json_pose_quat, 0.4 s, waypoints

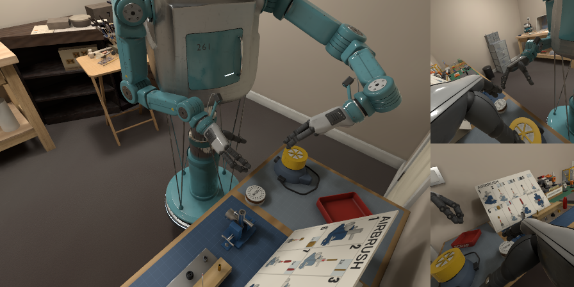R 403 -12 106, 33 78 -52, 92 -39 0, 96, tips 15 -12 123, 21 106 124, 4 106 125. L 471 138 177, -40 -12 -91, -11 99 -8, 96, tips 15 12 123, 21 -106 124, 4 -106 125. Base. Camera 900 -332 656, -69 30 -66, 38 92 2
{"right": {"position": [0.403, -0.012, 0.106], "rotation": [0.269, -0.728, -0.481, -0.407], "gripper": 0.096, "thumb": [0.015, -0.012, 0.123], "index": [0.021, 0.106, 0.124], "middle": [0.004, 0.106, 0.125]}, "left": {"position": [0.471, 0.138, 0.177], "rotation": [0.208, 0.046, -0.976, 0.051], "gripper": 0.096, "thumb": [0.015, 0.012, 0.123], "index": [0.021, -0.106, 0.124], "middle": [0.004, -0.106, 0.125]}, "base": [0.000, 0.000, 0.000]}

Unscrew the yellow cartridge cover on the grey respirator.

{"right": {"position": [0.411, 0.028, 0.098], "rotation": [0.288, -0.712, -0.479, -0.426]}, "left": {"position": [0.463, 0.143, 0.164], "rotation": [0.120, -0.225, -0.967, 0.010]}}
